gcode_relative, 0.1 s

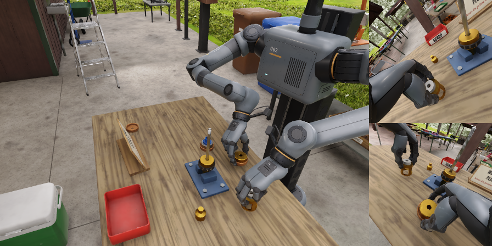R 440 110 31, -7 33 -94, 100 7 -5, 32, tips 17 13 124, 26 78 125, 6 45 63, -14 43 57. L 548 269 66, -1 0 -100, -100 8 1, 38, tips 16 -20 123, 26 -75 125, 6 -74 124, -14 -42 56. Base. Camera 947 520 625, -45 -68 -58, -84 54 1

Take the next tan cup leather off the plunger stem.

T1 G91 G1 X-0.3 Y0.1 Z-5.0 A0.0 B0.0 C0.0 S16.9
T1 M100 (thumb) -0.2 -3.3 1.2
T1 M100 (index) 0.5 3.3 1.5
T2 G91 G1 X0.0 Y0.0 Z0.0 A0.0 B0.0 C0.0 S22.8
